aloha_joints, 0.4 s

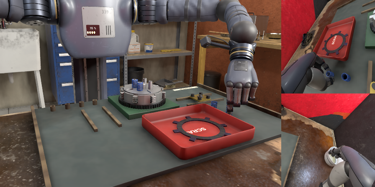R joints 108 70 -69 117 -103 106 -117, 461 -346 297, 0 0 -100, 92 -39 0, 96, tips 15 -12 123, 21 106 124, 4 106 125, -13 107 122, -28 104 102. L joints 94 54 -107 91 96 -40 -6, 603 234 28, 0 0 -100, -75 66 0, 5, tips 15 -31 124, 16 -59 125, 7 -44 71, -10 -40 63, -21 -39 57. Torso joints 525. Camera 1061 -232 268, -87 38 -31, 40 92 2
[1.644, 0.935, -1.865, 1.593, 1.675, -0.692, -0.108, 0.05, 0.015, -0.031, 0.124, 0.016, -0.059, 0.125, 0.007, -0.044, 0.071, -0.010, -0.040, 0.063, -0.021, -0.039, 0.057, 1.884, 1.217, -1.209, 2.048, -1.790, 1.859, -2.044, 1.00, 0.015, -0.012, 0.123, 0.021, 0.106, 0.124, 0.004, 0.106, 0.125, -0.013, 0.107, 0.122, -0.028, 0.104, 0.102, 0.525]

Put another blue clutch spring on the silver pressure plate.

[1.647, 0.936, -1.863, 1.594, 1.676, -0.696, -0.108, 0.00, 0.016, -0.041, 0.122, 0.018, -0.049, 0.123, 0.007, -0.044, 0.066, -0.010, -0.040, 0.058, -0.021, -0.039, 0.053, 1.884, 1.218, -1.209, 2.048, -1.790, 1.858, -2.044, 1.00, 0.015, -0.012, 0.123, 0.021, 0.106, 0.124, 0.004, 0.106, 0.125, -0.013, 0.107, 0.122, -0.028, 0.104, 0.102, 0.525]
